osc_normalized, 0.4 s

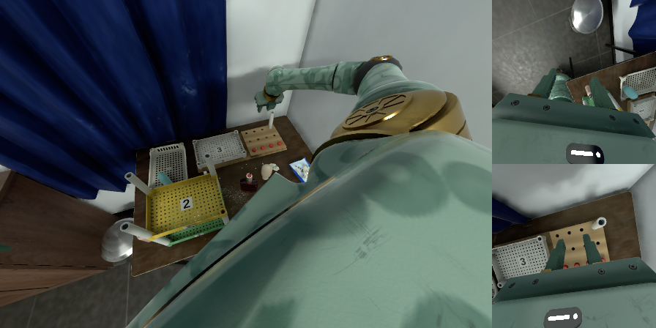R 461 -586 193, 36 -22 -91, -52 -86 0, 35. L 512 328 279, 8 -4 -100, 48 -87 7, 63. Base. Head -47 57. Camera 86 -52 703, 37 -40 -84, -74 -68 0

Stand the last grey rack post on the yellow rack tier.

[-0.027, -0.410, -0.187, 0.006, 0.004, -0.007, 0.37, 0.000, 0.000, 0.000, 0.000, 0.000, 0.000, -0.15, 0.000, 0.000, 0.000, 0.000, 0.000]
